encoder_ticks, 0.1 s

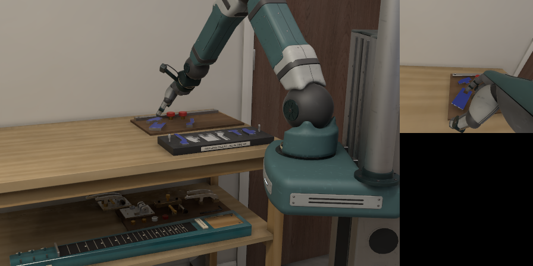R joints 53 31 105 -6 47, 476 -496 88, 55 0 -83, 2 -100 1, 47, tips 16 4 124, 15 90 126, 6 44 74. Torso joints 581. Base. Camera 230 1139 454, 7 -96 -26, -100 -7 1
2652,2405,3247,1983,2586,47,16,4,124,15,90,126,6,44,74,581,0,0,2048

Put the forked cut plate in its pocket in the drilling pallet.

2664,2478,3176,1945,2657,48,15,4,124,16,90,126,6,44,75,581,0,0,2048
